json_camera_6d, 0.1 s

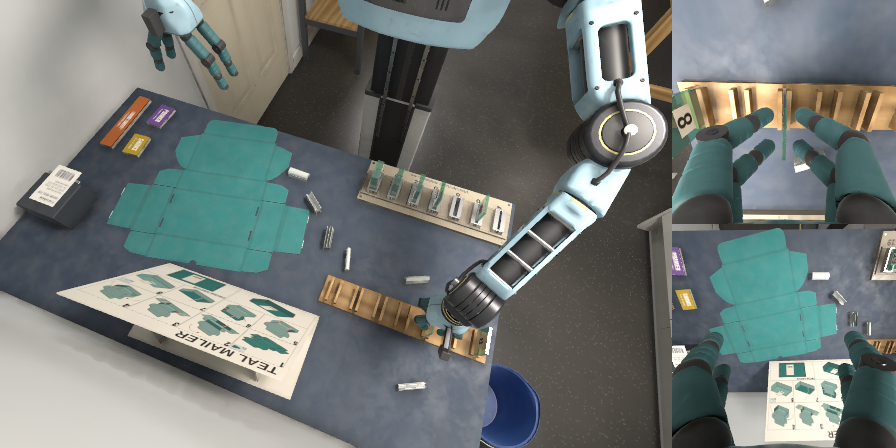R -260 -291 602, -2 43 90, 94 32 -14, 112, tips 19 -66 131, 19 66 131, -19 66 131, -19 -66 131. L 222 218 729, -2 43 90, -94 -31 13, 19, tips 19 18 131, 19 -17 131, -19 -17 131, -19 17 131. Base. Camera 830, 2 -43 -90
{"right": {"position": [-0.260, -0.291, 0.602], "rotation": [0.348, -0.843, 0.410, 0.937, 0.321, -0.137], "gripper": 0.112, "thumb": [0.019, -0.066, 0.131], "index": [0.019, 0.066, 0.131], "middle": [-0.019, 0.066, 0.131], "ring": [-0.019, -0.066, 0.131]}, "left": {"position": [0.222, 0.218, 0.729], "rotation": [-0.336, 0.848, -0.410, -0.942, -0.311, 0.128], "gripper": 0.019, "thumb": [0.019, 0.018, 0.131], "index": [0.019, -0.017, 0.131], "middle": [-0.019, -0.017, 0.131], "ring": [-0.019, 0.017, 0.131]}, "base": [0.000, 0.000, 0.000]}

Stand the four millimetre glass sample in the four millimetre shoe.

{"right": {"position": [-0.260, -0.291, 0.602], "rotation": [0.348, -0.843, 0.410, 0.937, 0.321, -0.136], "gripper": 0.112, "thumb": [0.019, -0.066, 0.131], "index": [0.019, 0.066, 0.131], "middle": [-0.019, 0.066, 0.131], "ring": [-0.019, -0.066, 0.131]}, "left": {"position": [0.222, 0.220, 0.733], "rotation": [-0.337, 0.845, -0.414, -0.941, -0.312, 0.129], "gripper": 0.020, "thumb": [0.019, 0.017, 0.132], "index": [0.019, -0.017, 0.131], "middle": [-0.019, -0.018, 0.131], "ring": [-0.019, 0.018, 0.131]}, "base": [0.000, 0.000, 0.000]}
